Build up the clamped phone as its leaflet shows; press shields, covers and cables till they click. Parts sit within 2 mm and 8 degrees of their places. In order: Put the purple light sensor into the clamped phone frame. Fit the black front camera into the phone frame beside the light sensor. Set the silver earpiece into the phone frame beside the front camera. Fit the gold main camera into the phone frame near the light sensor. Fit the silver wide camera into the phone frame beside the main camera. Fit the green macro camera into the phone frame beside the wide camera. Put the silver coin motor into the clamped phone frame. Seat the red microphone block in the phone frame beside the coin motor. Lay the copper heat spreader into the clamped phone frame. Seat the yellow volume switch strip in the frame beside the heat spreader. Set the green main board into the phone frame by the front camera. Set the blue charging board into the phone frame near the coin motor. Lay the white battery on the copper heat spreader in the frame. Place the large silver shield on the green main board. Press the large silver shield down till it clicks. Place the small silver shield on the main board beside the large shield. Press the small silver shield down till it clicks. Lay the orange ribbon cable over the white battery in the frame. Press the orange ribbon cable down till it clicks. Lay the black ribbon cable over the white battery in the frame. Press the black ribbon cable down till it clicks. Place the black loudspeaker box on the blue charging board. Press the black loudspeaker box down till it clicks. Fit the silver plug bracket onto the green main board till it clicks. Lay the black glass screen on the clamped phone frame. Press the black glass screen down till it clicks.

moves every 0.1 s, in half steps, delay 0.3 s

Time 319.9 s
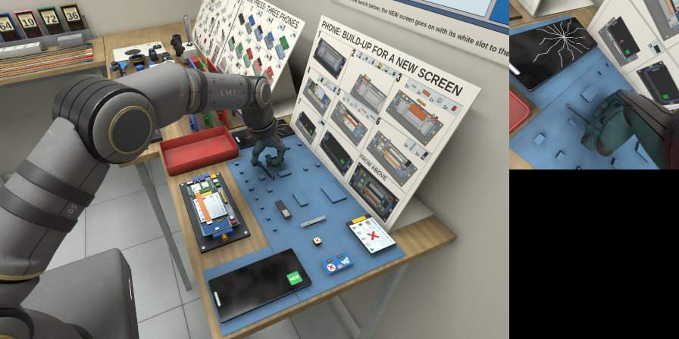C542 R500625392464592485586540532007t514526590i515554590m506537562e456546326

R513500501i498505502
R513500501i498503502
R511498502501500497500i499502501
R507496500505500492500i499501501
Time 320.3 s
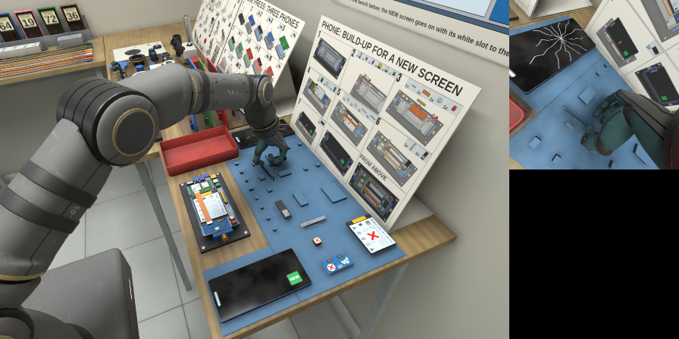C542 R501625393463592485586540532008t514526590i514557592m506537562e456548326

R504494500510498482500i499500500
R499490498515496471500i499498500
R494488494517494460500i501496499
R487488487519496456500i501496498
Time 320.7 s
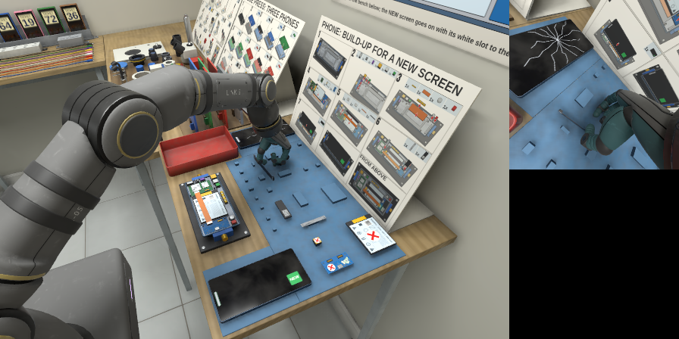C542 R503625393466593486587537533009t515526590i514558593m506537562e456546326

R484492482517498460500
R486494483515500469500i500498499
R490496488509500480500
R496496493505500490500
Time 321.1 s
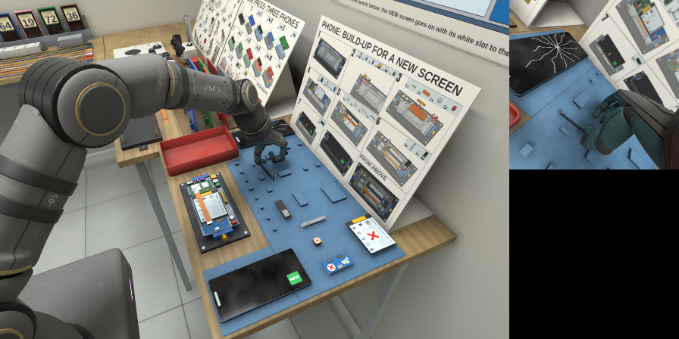C542 R502623392488599495592513538007t515526590i515554592m506537562e445536324

hold
hold
hold
hold
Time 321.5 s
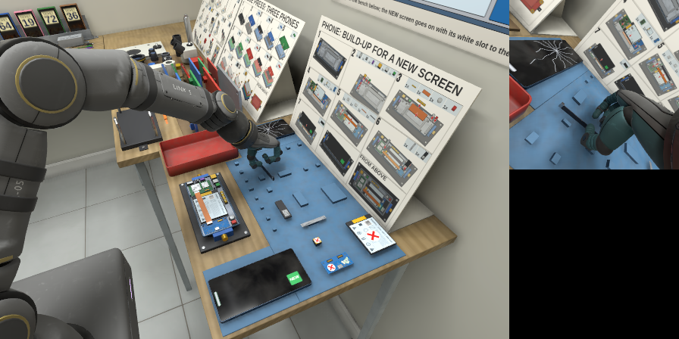C542 R501623391501600500592499538006t515526590i515553592m506537562e438534324

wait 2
R504502502500498500500t499493501i499506500
R506504506500494500500i499507500
R507504510500492500500
R507502510500492500500t500497500
Rt500499499
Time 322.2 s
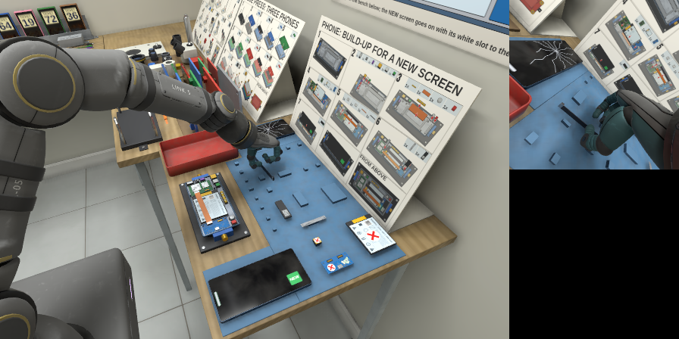C542 R501623391501600500592499539012t514522591i514557592m506537562e439534325

R503502501
hold
hold
hold
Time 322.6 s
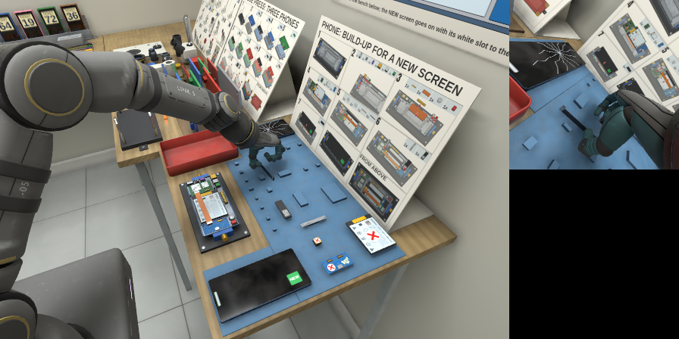C542 R502624393501600500590499543016t514519590i514560592m506537562e440535325

R502500499
R502504499
R502508499
R502512499
R501510497
R501508497
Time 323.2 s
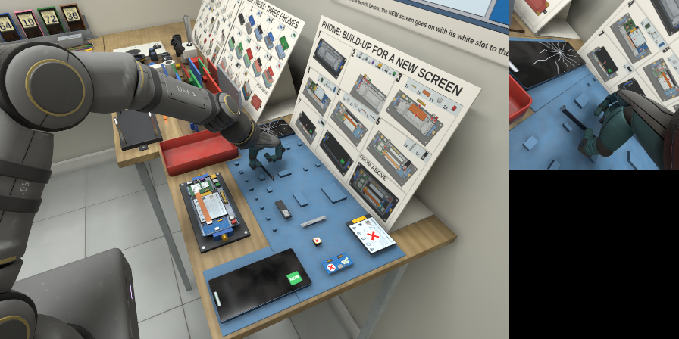C542 R502624393501600500590499543016t514519590i514560592m506537562e440535325

hold
R502500499
R504498502
R507498503
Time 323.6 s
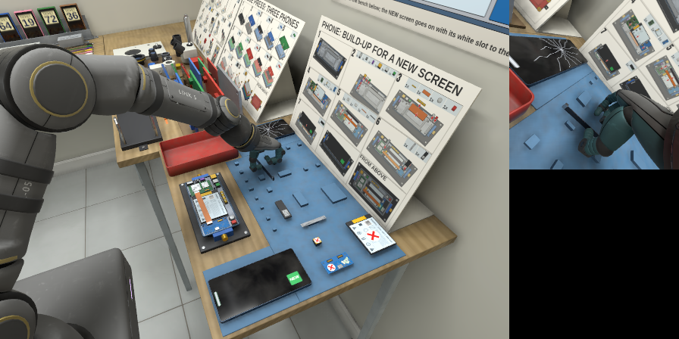C542 R502626393501600500590499543016t514519590i514560592m506537562e440536326

R509498503
R512498504
R512498504
R512500504
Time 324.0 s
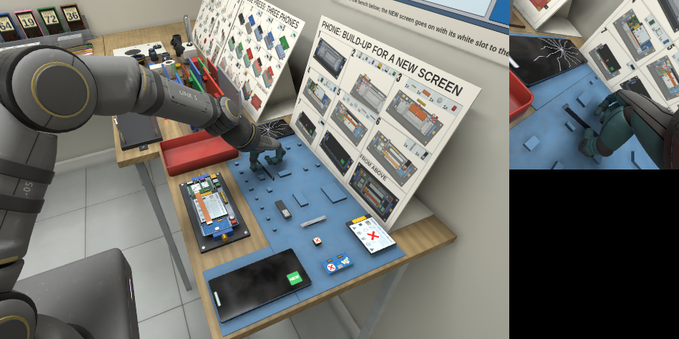C542 R503626393501600500590499543016t514519590i514560592m506537562e441537326

R509498503
R508498502
R506494501
R503492498
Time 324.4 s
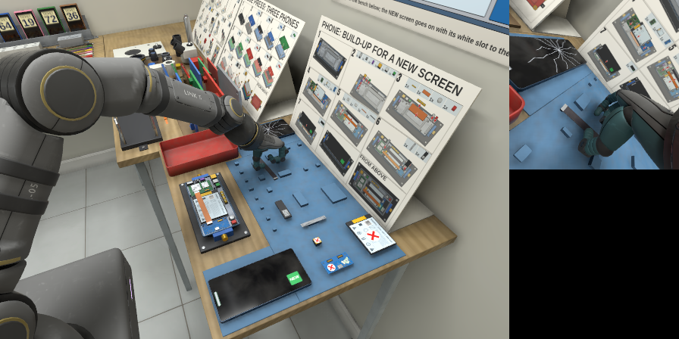C542 R504626394501600500590500543016t514519590i514560592m506537562e442538327

R500488496
R495486492
R489486486
R482490480
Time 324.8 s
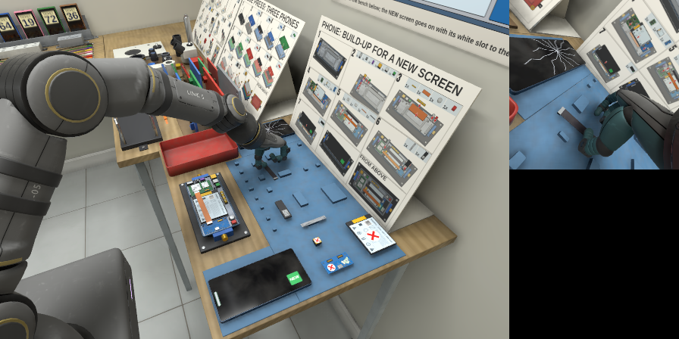C542 R505625394501600500590499543016t514519590i514560592m506537562e443538326

R482494480
R486496485
hold
hold
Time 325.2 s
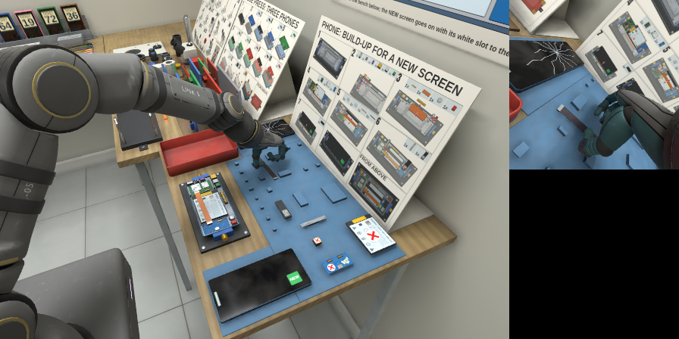C542 R503623392501600500590499543016t514519590i514560592m506537562e440535324

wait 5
Rt501505500i501495500
hold
Ri501495500
R502500499i500496500
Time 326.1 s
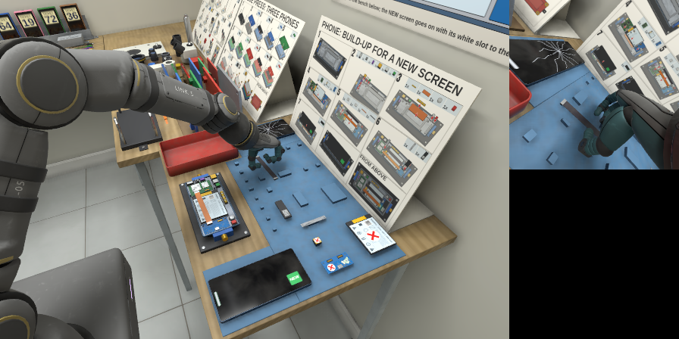C542 R502623391501600500590499543016t514519590i514560592m506537562e440534324

hold
Rt500501500
Rt499498500
Rt500501499i501497498m500500499
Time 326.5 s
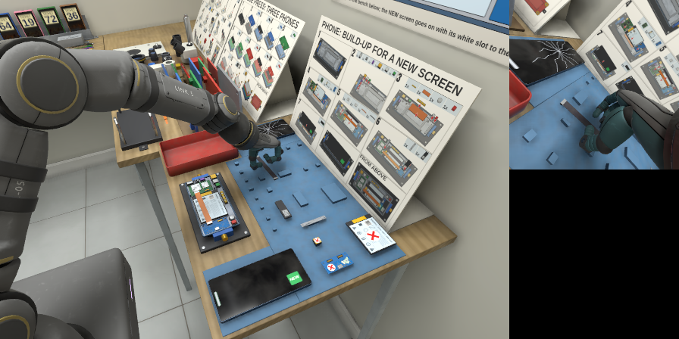C542 R502623391501600500590499543008t514524590i515553592m506537562e440534324

R501500502t500501500i500499500m499500500
R500502504t500502499i500498499
R502506506t500501501i499501501m500500501
R502508506
R502508506
Ri500501500
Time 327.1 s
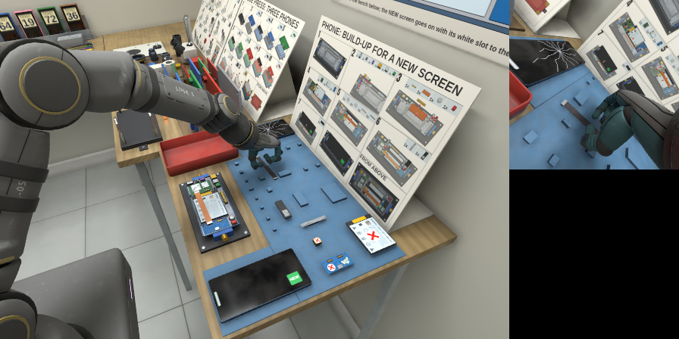C542 R502624392501600500590499543006t514526590i515551591m505536562e440535325

R501502502
hold
hold
hold
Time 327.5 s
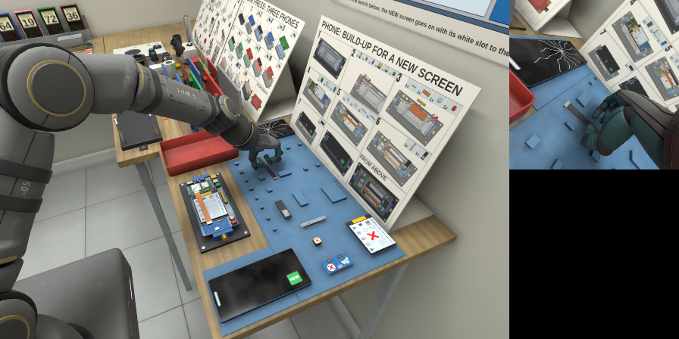C542 R502625393501600500590499543006t514526591i515553592m505537562e440536326

R502500499
R501504497
R501508497
R501510497
R502508499
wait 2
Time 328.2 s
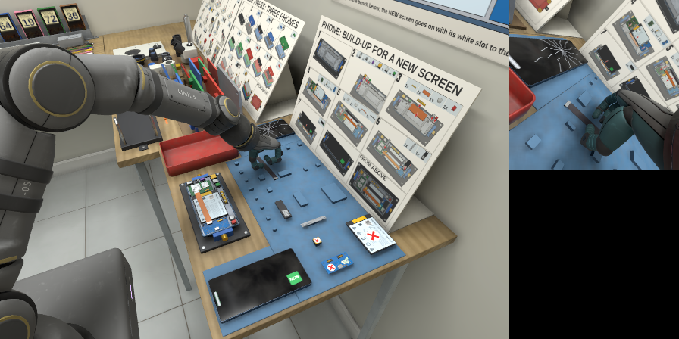C542 R502626393501600500590499543006t514526591i515553592m505537562e440536326

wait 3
Rt500505500i500495500
hold
Rt500500499i500499500
Rt500502498i500498498m500500498
